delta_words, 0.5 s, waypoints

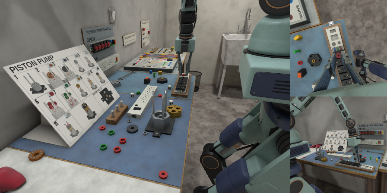R 203 300 919, 4 99 11, 96 0 -29, 20. Base. Camera 368, -1 44 90, 100 3 0

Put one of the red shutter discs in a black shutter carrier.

R down 9 close 8 B500500500
